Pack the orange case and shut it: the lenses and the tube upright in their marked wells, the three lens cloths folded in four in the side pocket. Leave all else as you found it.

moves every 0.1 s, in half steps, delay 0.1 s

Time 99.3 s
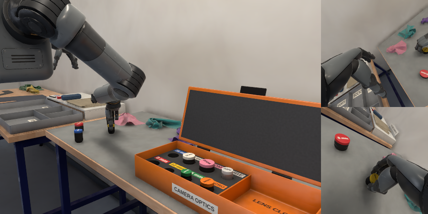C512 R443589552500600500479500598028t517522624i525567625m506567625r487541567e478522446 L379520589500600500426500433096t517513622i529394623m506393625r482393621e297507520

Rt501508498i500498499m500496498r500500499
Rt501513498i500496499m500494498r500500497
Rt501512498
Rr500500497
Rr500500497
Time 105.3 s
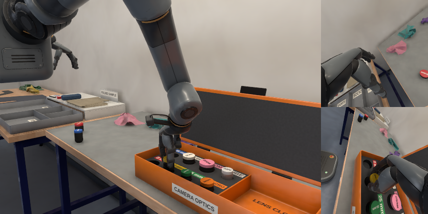C512 R509579426500600500479500598026t517523624i525566625m506567625r486543556e486460361 L379520589500600500426500433096t517513622i529394623m506393625r482393621e297507520

R499512498
R501512497t500511498i500494498m500494498
R500510500t500513497m500493498
R498506501t501514497i500493498
R500504500
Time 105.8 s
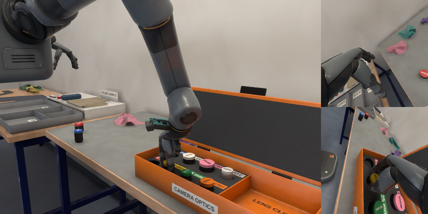C512 R509582426500600500479500598026t516523624i525566624m506567625r486543556e487462362 L379520589500600500426500433096t517513622i529394623m506393625r482393621e297507520

hold
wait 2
Rt501507499i500497499m500496499
Rt499500500i500499500m500499500
Rt500499500i500501500m500501500
Rt500499500i500502500m500502500
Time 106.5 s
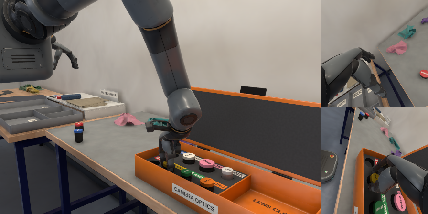C512 R509582426500600500479500598028t516522624i525566625m506567625r486543556e487462362 L379520589500600500426500433096t517513622i529394623m506393625r482393621e297507520

Rt500499500i500503500m500503500
Rt500498500i500503500m500503500
Rt500493499i501509500m500509499r500498504
Rt501495499r500497506
Rt501497500r500498507
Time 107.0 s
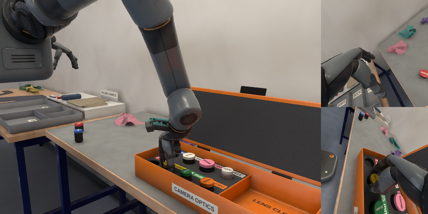C512 R509582426500600500479500598039t516518623i526573625m506574625r487542559e487462362 L379520589500600500426500433096t517513622i529394623m506393625r482393621e297507520

Rm500501500r500499506
Rr500500504
hold
Rr500500501
Rr500500501
hold
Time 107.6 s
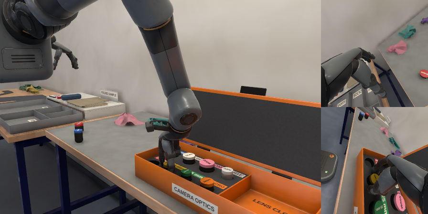C512 R509582426500600500479500598044t517516624i526577625m506577625r487540566e487462362 L379520589500600500426500433096t517513622i529394623m506393625r482393621e297507520

R500494500t500495500i501506500m500506500
R500480500
R498464501
R498448501
R495442518t500499500
R489444545
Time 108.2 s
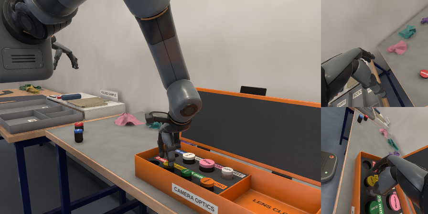C512 R509573426500600500479500598055t517511624i527583624m506583625r487540567e483455360 L379520588500600500426500433096t517513622i529394623m506393625r482393621e297507520

R482458568
R480478584
R475492590
R470494590
R463494588503500501500
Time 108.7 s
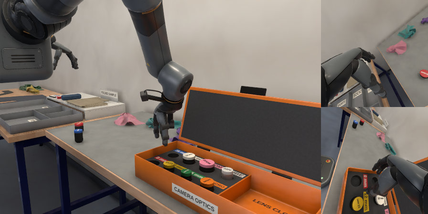C512 R503566446500600499479501598055t517511624i527583624m506583624r487540567e487460362 L379520589500600500426500433096t517513622i529394623m506393625r482393621e297507520

R456496583
R448496578e527548523
R439498575e527548528
R433500567e523552525
R428500558500500500500e517564520 Le500500500
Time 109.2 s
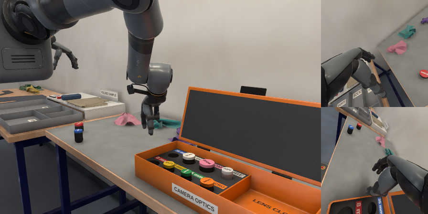C512 R490565467500600500479500598055t517511624i527583624m506583624r487540567e494473368 L379520589500600500426500433096t517513622i529394623m506393625r482393621e297507520

R423502554e515570524
R422502552e513574527
R422502552
R422502552
R420502554
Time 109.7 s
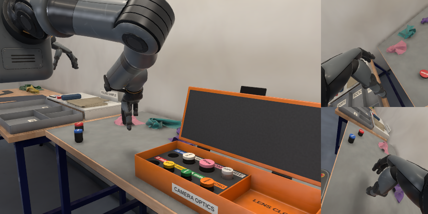C512 R469566482500600499479501598055t517511624i527583624m506583624r487540567e497494377 L379520588500600500426500433096t517513622i529394623m506393625r482393621e297507520

R420502554
R422500552
R422502552
R424502551
R419502552
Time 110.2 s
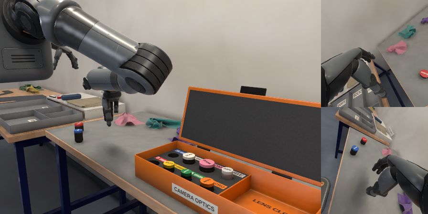C512 R448566496500600499480501598055t517511624i527583624m506583624r487540567e494515395 L379520589500600500426500433096t517513622i529394623m506393625r482393621e297507520

R422502552e476552582
R422502552e473544584
R424502551e467540583
R421502551
R421504551
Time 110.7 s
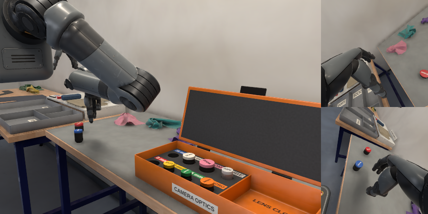C512 R428567511500600499480501598055t517511624i527583624m506583624r487540567e486527418 L379520589500600500426500433096t517513622i529394623m506393625r482393621e297507520

R423510550502498499500
R440524541
R466544522
R488550508501500502500
R498542501
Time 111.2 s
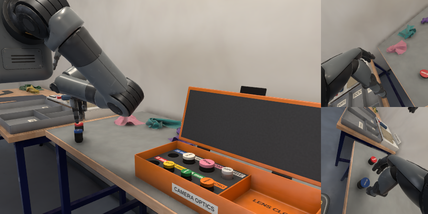C512 R413574521501600499479501598055t517511624i527583624m506583624r487540567e476533429 L378520589500600500426500433096t517513622i529394623m506393625r482393621e297507520

R502528499
hold
hold
hold
hold
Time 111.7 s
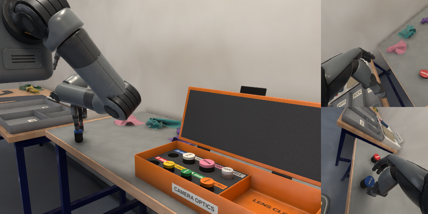C512 R413579521500600500479500598055t517511624i527583624m506583624r487540567e475534428 L378520589500600500426500433096t517513622i529394623m506393625r482393621e297507520

R501508497
R501516497
R499526498
R500532500e496502498
R500530500e497502499
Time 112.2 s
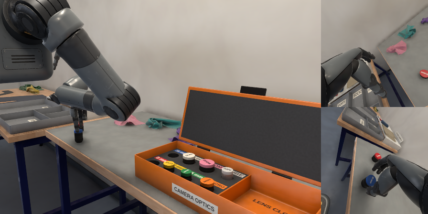C512 R412583520500600500479500598055t517511624i527583624m506583624r487540567e475535427 L379520589500600500426500433096t517513622i529394623m506393625r482393621e297507520

R500522500
R499512498
hold
hold
Rt500505500i500495500m500495500
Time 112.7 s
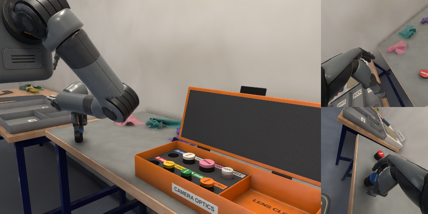C512 R412587520500600500479500598055t517511624i527583624m506583624r487540567e474535426 L379520589500600500426500433096t517513622i529394623m506393625r482393621e297507520

hold
Rt500505500i500495500m500495500
Rt500504500i500495500m500495500
Rt500504500i500495500m500495500
Rt500504500i500495500m500495500
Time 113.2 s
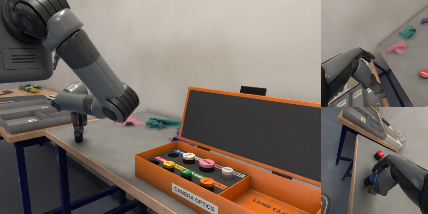C512 R412587520500600500479500598041t517517624i526575625m506575625r487540567e474535426 L379520589500600500426500433096t517513622i529394623m506393625r482393621e297507520

Rt500504500i500495500m500495500
Rt500504500i500496500m500495500
Rt500504500i500496500m500495500
Rt500505500i500496500m500498500
Rt500500499i500495500m500501500
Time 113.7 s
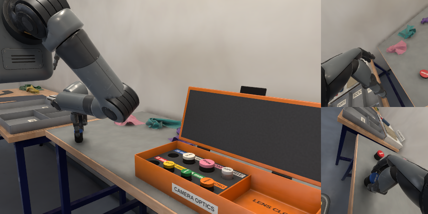C512 R412587520500600500479500598032t517521624i526569625m506569625r487540567e474535426 L379520589500600500426500433096t517513622i529394623m506393625r482393621e297507520

Rt500504499i500499500m500498499
Rt501510498i500497499m500494498r500500498
Rt501514498i500496499m500493498r500500497
Rt501512498
Rr500500497
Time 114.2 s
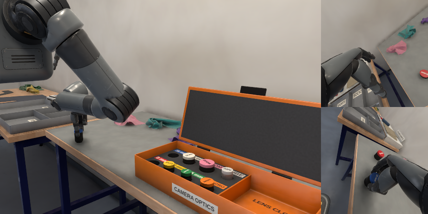C512 R412587520500600500479500598030t517523624i525568625m506569624r487540564e474535426 L379520589500600500426500433096t517513622i529394623m506393625r482393621e297507520

Ri500495499r500500497
Rt501512498
Rr500500497
R500494500
R500480500
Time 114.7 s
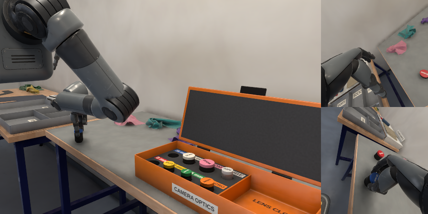C512 R412586520500600500479500598029t517523624i525568625m506569625r487540560e474535426 L379520589500600500426500433096t517513622i529394623m506393625r482393621e297507520

R500464500r500501497
R500450500
R505434497t501513497i500494498m500493498
R512422492500502500500t501514497i499493498m500492498r500501499
R527426483500506500500t501516496r500502499
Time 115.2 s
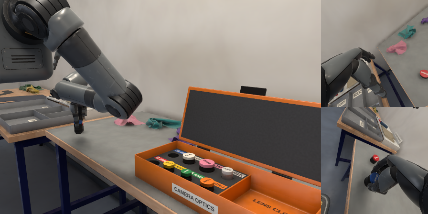C512 R414572520500600500479500598029t517523624i525568624m506569625r487542557e478533428 L378520589500600500426500433096t517513622i529394623m506393625r482393621e297507520

R548446467500510500500e536480467
R566468455500512500500m500492497
R575486450498514501500m500491497
R576498449498514501500
R575500450500514500500
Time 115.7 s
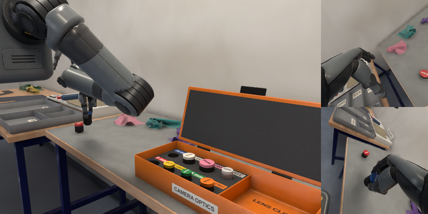C512 R431564508499600500491500600029t517523624i525568624m506569625r486543556e487528412 L379520588500600500426500433096t517513622i529394623m506393625r482393621e297507520

R575500450499516498500
R576500449499516498500
R575500450500514500500
R576500449500514500500e515450419
R576498449500514500500e511444424
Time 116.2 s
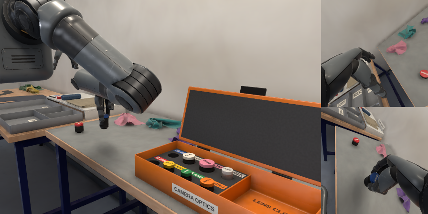C512 R451564495500600500504500600029t517523624i525568624m506569625r486543556e491518389 L379520589500600500426500433096t517513622i529394623m506393625r482393621e297507520

R576500449500514500500e507440426
R576500449500516500500
R575498450499516498500
R576500449497514499500e490440440
R576500449498514501500
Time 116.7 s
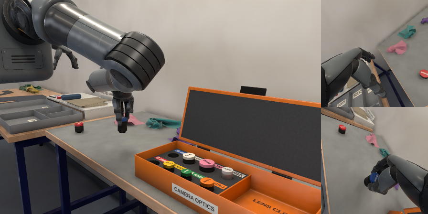C512 R471563481500600500518500598029t517523624i525568624m506569625r486543556e491502371 L379520589500600500426500433096t517513622i529394623m506393625r482393621e297507520

R578500448500516500500
R576500449500514500500
R577500450499514498500
R576500451499514498500
R577502453500512500500
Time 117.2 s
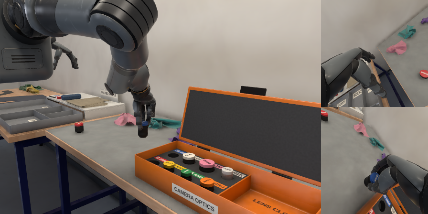C512 R492563467500600500530500595029t517523624i525568624m506569625r486543556e488482360 L379520589500600500426500433096t517513622i529394623m506393625r482393621e297507520

R580502454500510500500
R580502454500510500500
R580506454499508498500
R564518463499506498500
R540536477500504500500
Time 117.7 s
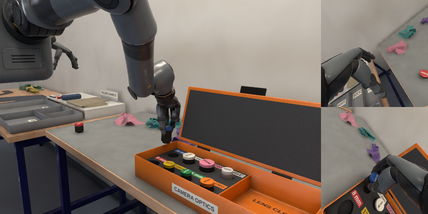C512 R512565456500600500538500593029t517523624i525568624m506569625r486543556e486470359 L379520589500600500426500433096t517513622i529394623m506393625r482393621e297507520

R517546489
R505540497
R500526500
hold
hold
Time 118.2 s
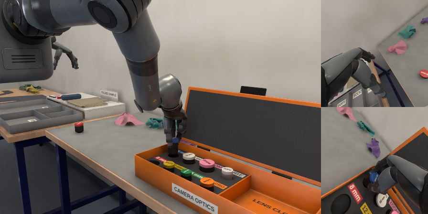C512 R514574454500600500539500592029t517523624i525568624m506569625r486543556e486478359 L379520589500600500426500433096t517513622i529394623m506393625r482393621e297507520

hold
hold
R500502500
R501504502
R500506500
R500508500
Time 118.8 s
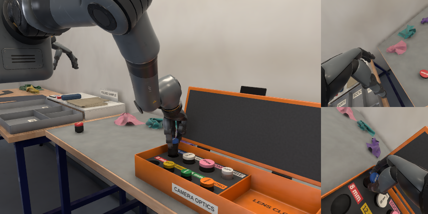C512 R514575454500600500538500592029t517523624i525568624m506569625r486543556e486479359 L379520589500600500426500433096t517513622i529394623m506393625r482393621e297507520

R500512500
R500514500
R500514500
R500514500
R500514500
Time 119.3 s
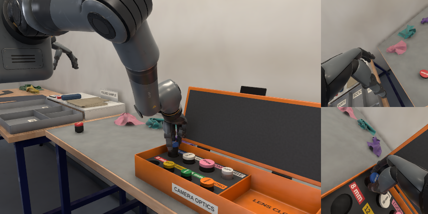C512 R514578454500600500539500592029t517523624i525568624m506569625r486543556e486482359 L379520589500600500426500433096t517513622i529394623m506393625r482393621e297507520

R499516498
R499514498
R500510500
R500508500
hold
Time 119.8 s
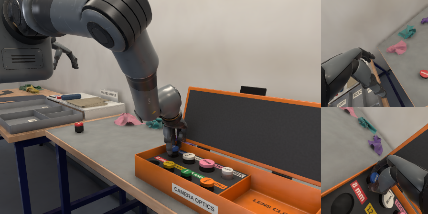C512 R514582454500600500539500592029t517523624i525568624m506569625r486543556e486486359 L379520589500600500426500433096t517513622i529394623m506393625r482393621e297507520

R500502500
hold
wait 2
Rt501508498i500496499m500495498
Rt499500500i500499500m500499500
Rt500499500i500501500m500501500
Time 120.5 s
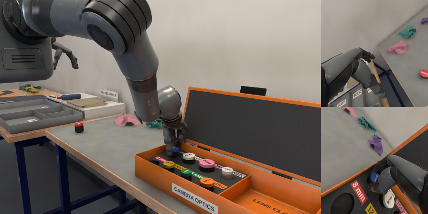C512 R514582454500600500539500592030t517522623i525568624m506569625r486543556e486487359 L379520589500600500426500433096t517513622i529394623m506393625r482393621e297507520

Rt500499500i500502500m500502500
Rt500499500i500503500m500503500
Rt500498500i500503500m500503500
Rt500495500i501506500m500506500r500498504
Rt500496500r500499505
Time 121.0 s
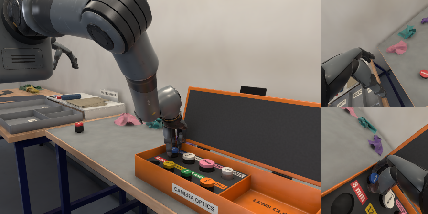C512 R514582454500600500539500592036t516520624i526572625m506573625r486543556e486486359 L379520589500600500426500433096t517513622i529394623m506393625r482393621e297507520

Rt500498500m500503500r500499505
Rr500499506
hold
Rr500499504
hold
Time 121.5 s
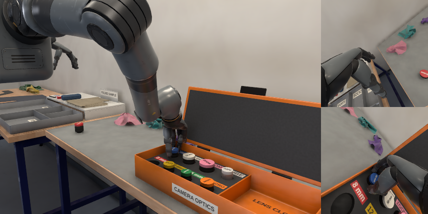C512 R514582454500600500539500592043t516517624i526576624m506577625r487541565e486486359 L379520589500600500426500433096t517513622i529394623m506393625r482393621e297507520

hold
R499486498t500495500i501506500m500505500r500500501
R496472498t500492500i501509500m500508500
R490456492
R484446489
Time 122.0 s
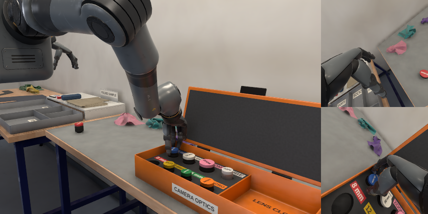C512 R514577454500600500539500592057t516510624i527584625m506583625r487540567e486481358 L379520589500600500426500433096t517513622i529394623m506393625r482393621e297507520

R464442499500494500500
R445448514500488500500
R432468534500482500500
R424488549500476500500
R422496557501474502500
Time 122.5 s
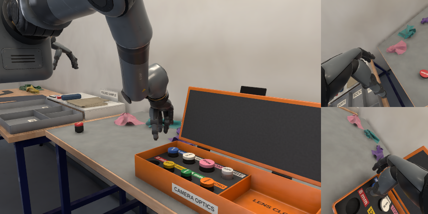C512 R499566459501600500527500596059t516509624i527585624m506585625r487541567e486474358 L378520589500600500426500433096t517513622i529394623m506393625r482393621e297507520

R422498557501476502500
R424500559500478500500e519566526
R425500560500480500500
R427498564500484500500
R426500566500486500500
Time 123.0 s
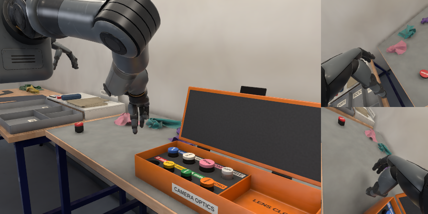C512 R479566475500600500508500600059t516509624i527585624m506585625r487541567e490493366 L379520588500600500426500433096t517513622i529394623m506393625r482393621e297507520

R429500567500488500500
R432502568500490500500
R433502569500492500500
R434502571500492500500
R434502571501492502500e497558588
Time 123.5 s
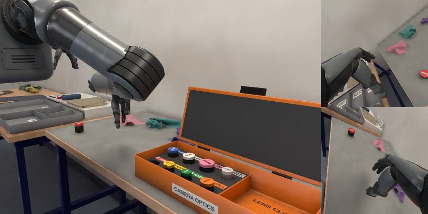C512 R460567494500600499499501600059t516509624i527585624m506585625r487541567e491515385 L379520588500600500426500433096t517513622i529394623m506393625r482393621e297507520

R436502570502494499500e492550588
R436502570502494499500
R434502568501494502500
R433502569501494502500
R434502571502494499500
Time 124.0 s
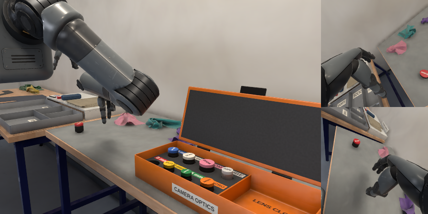C512 R442568513500600500493500600059t516509624i527585624m506585625r487541567e487527409 L379520589500600500426500433096t517513622i529394623m506393625r482393621e297507520

R436502570502494499500
R433504569500494500500
R436502570500494500500e467506585
R436502570501492502500e466500584
R436502570503492501500e461498580
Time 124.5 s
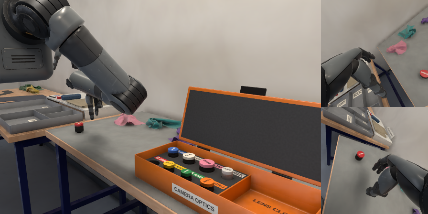C512 R425569532500600499487501599059t516509624i527585624m506585625r487541567e478530433 L378520589500600500426500433096t517513622i529394623m506393625r482393621e297507520

R434502568502494499500e453496575
R433502569502494499500e448490574
R434504571501494502500e445486571
R437510569501494502500
R443518563503494501500e452476562
